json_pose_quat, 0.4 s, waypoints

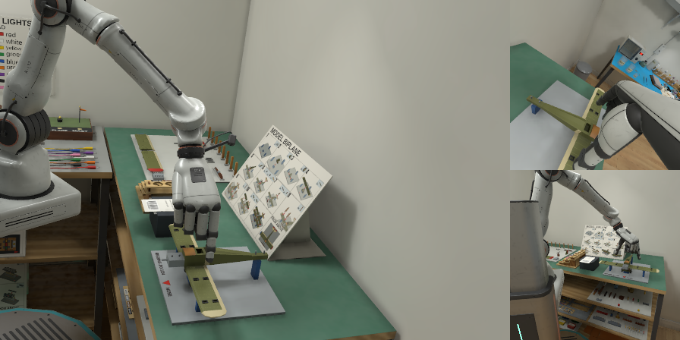R 237 -539 139, 9 2 -100, -51 -86 -7, 96, tips 22 -14 176, 22 143 178, 8 64 111, -14 57 94, -30 56 85. Base. Camera -599 -1291 793, 74 56 -38, 64 -75 16
{"arm": {"position": [0.237, -0.539, 0.139], "rotation": [0.023, -0.964, 0.263, -0.041], "gripper": 0.096, "thumb": [0.022, -0.014, 0.176], "index": [0.022, 0.143, 0.178], "middle": [0.008, 0.064, 0.111], "ring": [-0.014, 0.057, 0.094], "little": [-0.030, 0.056, 0.085]}, "base": [0.000, 0.000, 0.000]}

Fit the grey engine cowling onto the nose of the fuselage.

{"arm": {"position": [0.238, -0.537, 0.143], "rotation": [0.023, -0.965, 0.259, -0.041], "gripper": 0.094, "thumb": [0.021, -0.012, 0.176], "index": [0.021, 0.145, 0.177], "middle": [0.008, 0.061, 0.105], "little": [-0.030, 0.056, 0.084]}}
